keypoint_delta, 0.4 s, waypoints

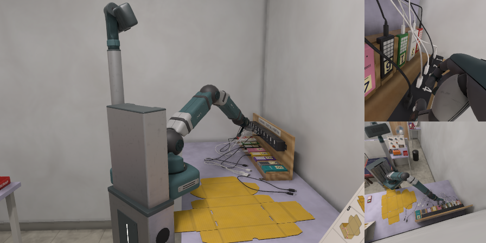R 471 409 1589, 84 52 15, -17 -1 99, 15, tips 17 26 106, 17 69 108, 7 43 74. Base. Camera 580, -1 20 98, 100 3 0

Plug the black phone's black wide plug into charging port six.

R505457510454554478463554470t500500500i500499500m500500500 B500500501
